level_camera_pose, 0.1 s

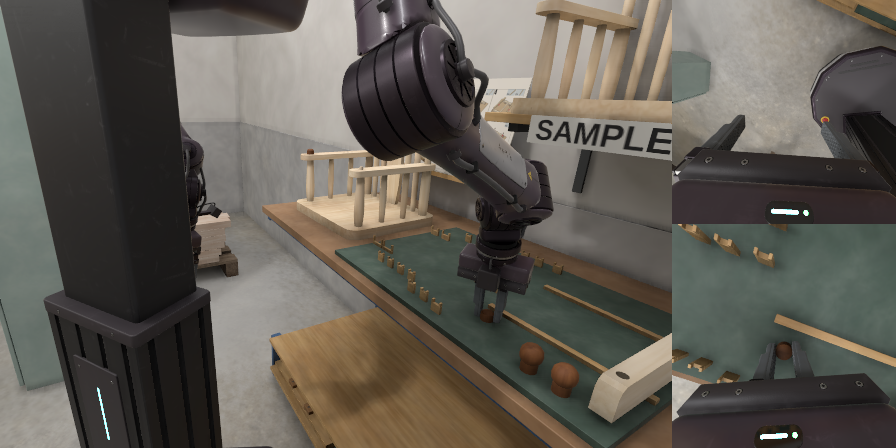R 290 364 599, 10 99 14, 81 0 -58, 23. L -364 404 805, -21 97 9, 71 22 -67, 110. Base. Camera 1162, 1 32 95, 100 -3 0
R572591400510599514581500442023 L409601451479597509571522433110 B500500500

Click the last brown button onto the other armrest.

R572591400510599514581500442000
